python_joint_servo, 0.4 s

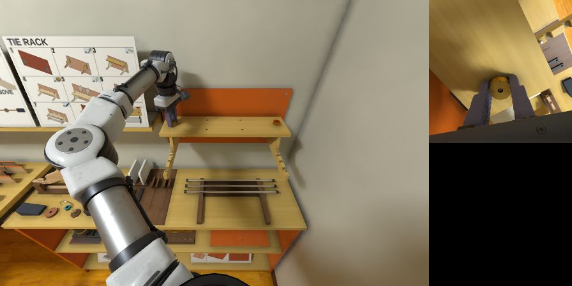R joints -50 107 85 66 -103 -101 -89, 835 170 370, 1 2 -100, -95 33 -1, 25. Torso joints 684. Base. Head 0 39. Camera 255 0 731, 78 0 -63, 0 -100 0
arm.servo_j([-0.875, 1.866, 1.486, 1.151, -1.792, -1.759, -1.548])
arm.gripper.move(0.025)
torso.move(0.684)
base.move(0.000, 0.000, 0.000)
head.move(0.000, 0.682)

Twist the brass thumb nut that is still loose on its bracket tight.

arm.servo_j([-0.865, 1.846, 1.459, 1.138, -1.762, -1.788, -1.007])
arm.gripper.move(0.016)
